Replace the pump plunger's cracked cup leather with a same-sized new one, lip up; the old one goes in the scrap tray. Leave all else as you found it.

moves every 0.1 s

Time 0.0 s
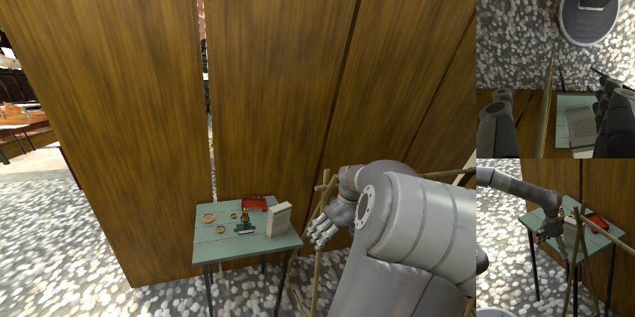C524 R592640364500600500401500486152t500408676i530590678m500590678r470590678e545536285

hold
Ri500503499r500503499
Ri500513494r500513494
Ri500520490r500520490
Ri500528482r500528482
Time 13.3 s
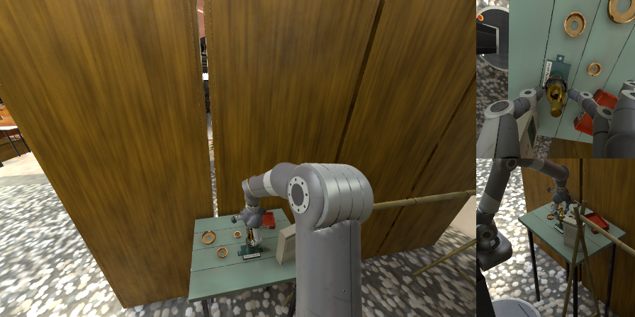C524 R511665387500600499477501597045t500464676i530622659m500533678r470623658e531542306

R500500500500551500500
R500500500500550500500
R500499500500550500500
R500500500500551500500
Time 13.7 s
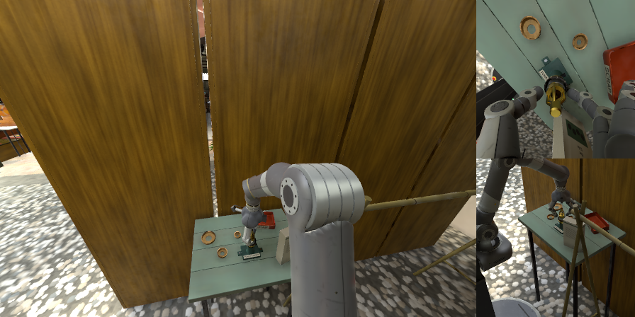C524 R510665387499600499553501585045t500464676i530622659m500533678r470623659e527542306

R500500500500551499500
R500500500500551499500
R500500500500543500500
R500500500500522500500
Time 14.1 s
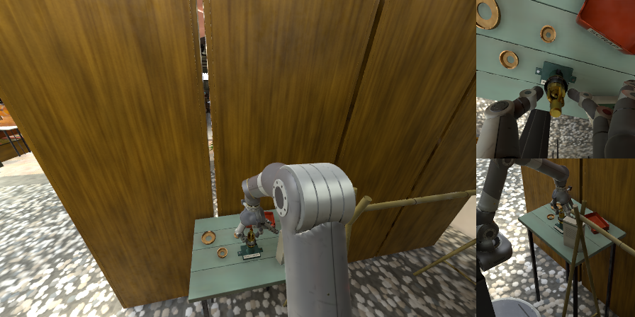C524 R511665387500600500595501532045t500464676i530622659m500533678r470623659e523541305

hold
R500500500500500500500
hold
R500500500500499500500t500506500i500503498m500493500r500502498
R500500500500498500500t500512500m500488500
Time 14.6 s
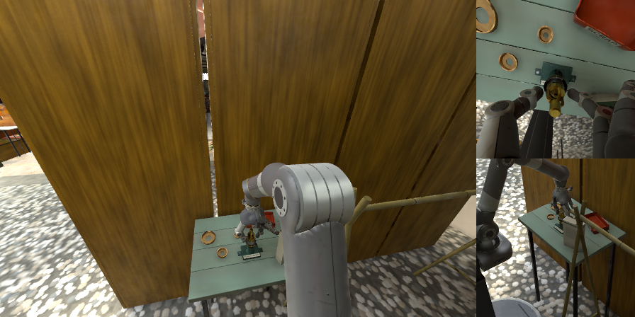C524 R510665387500600500595500531044t500465676i530623659m500532678r470623659e523541305

R500499500501498500500m500488500
R500499500501500500500t500512500m500488500
R500500500500494500500t500503499i500499501m500493498r500502498
R500501500500474500500t500508497i500493506m500485494r500498501
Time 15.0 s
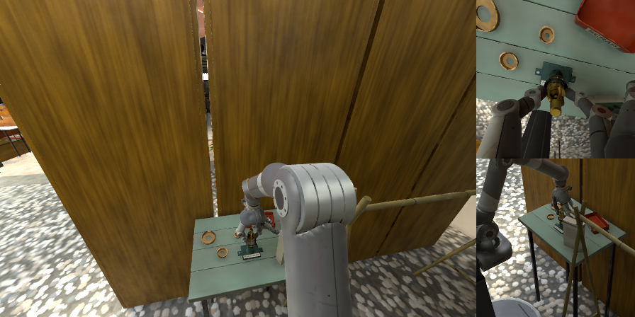C524 R510664387500600500593500536031t500472677i530624657m500527680r470622659e523541305

R500501500500456500500t500513494m500477489r500495504
R500500500500451500500i500492506r500492506
R500499500500451500500t500516495i500492506m500475491r500494504e511501502
R500499500500450500500i500492506r500496503
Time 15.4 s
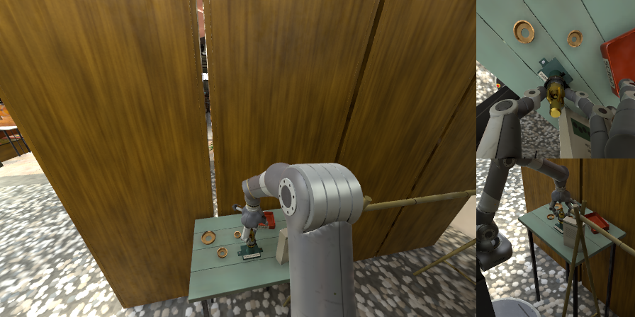C524 R511665387500600500546500589030t500472676i530615664m500525678r470610669e527541305

R500499500500450500500i500492505r500499500
R500499500500451500500t500515495i500492505r500501499
R500499499500451500500i500492505
R500499499500451500500i500492505r500503498
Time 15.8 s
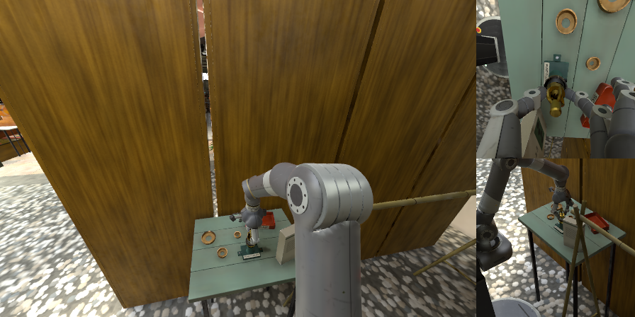C524 R510664387500600500471500596030t500472676i530606671m500526678r470604673e530542306

R500499499500451500500i500492505
R500499499500451500500
R500499499500451500500
R500499499500451500500
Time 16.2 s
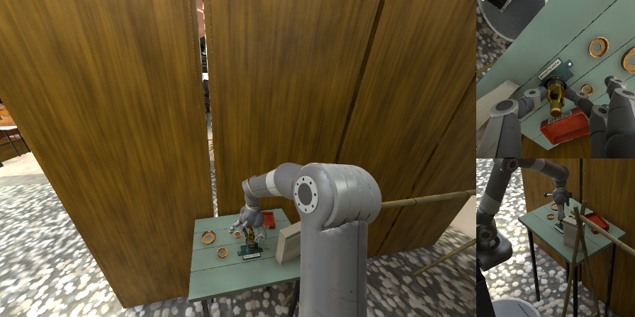C524 R510664387500600500413500549030t500472676i530598675m500526678r470605672e534542306

R500499499500450500500
R500499500500450500500
R500499500500449499500e513503504
R500499499500448499500
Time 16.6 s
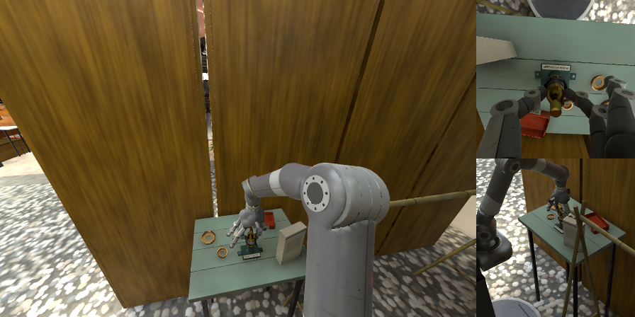C524 R510664387500600500404500473030t500472676i530598676m500525678r470605672e539543307

R501499499500449500500
R501499500500449500500
R500499500500448500500
R500499500500448500500
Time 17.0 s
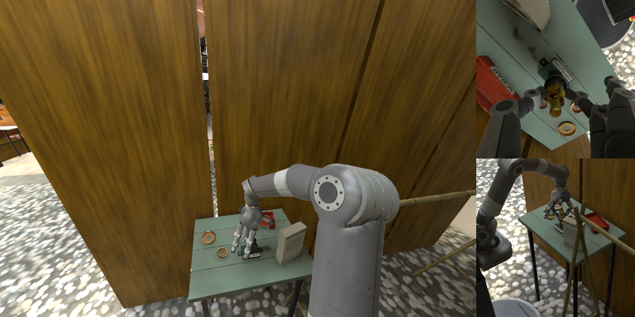C524 R510664387500600500453500412030t500472676i530598676m500525678r470605672e544545309

R501499499500448500500
R501499500500462500500
R500499500500484500500
hold
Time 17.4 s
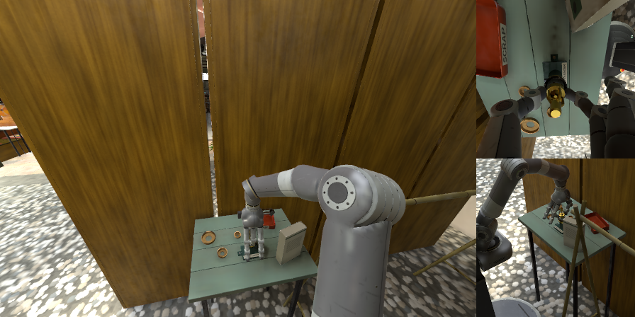C524 R510664387500600500507500400030t500472676i530598676m500525678r470605672e548546310

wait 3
R501499500
R501498500
hold
hold
R501499500500502500500t500511497m500482494r500502499
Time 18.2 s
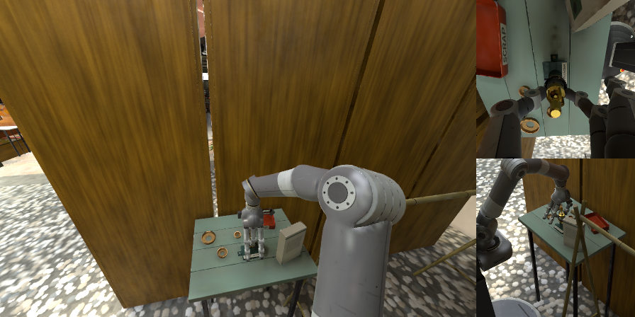C524 R510664387500600500506500400030t500472676i530598676m500525678r470605672e548546310

R501499500500503500500t500503499m500495499r500501500
R501498500501504500500t500499500m500501500
R501499500501509500500t500498500m500502500
R500499499500525500500t500496500m500503500
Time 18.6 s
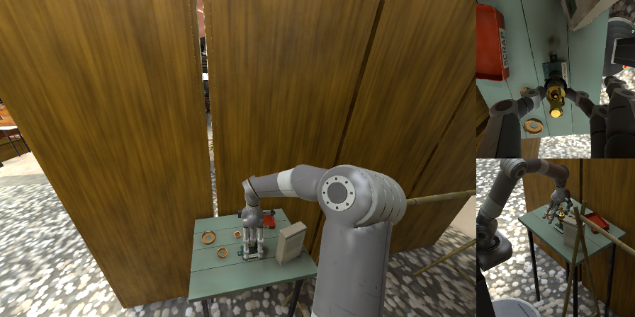C524 R511664387500600501497501400034t500471676i530598676m500528679r470605672e547545309

R499500499499542500500t500495500i500502499m500504500r500502499
R499500500500550500500t500493500i500514492m500506500r500508494
R500500500500551500500t500496500i500519487m500505499r500510493
R500500499500551500500i500517488m500503499r500515488
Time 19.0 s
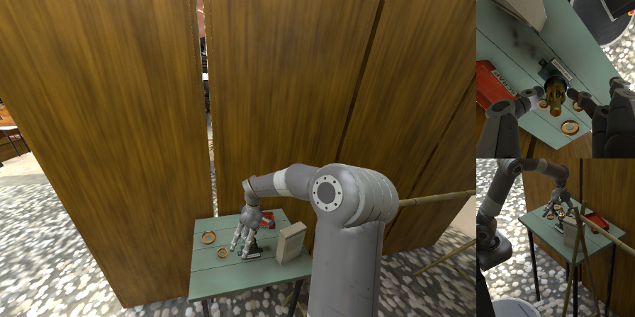C524 R511664387500600500432500427045t500465676i530609669m500533679r470610669e542544308

R500500500500551500500i500513490
R500500500500551500500i500510492r500510492
R500500500500551500500r500506495
R500500500500550500500
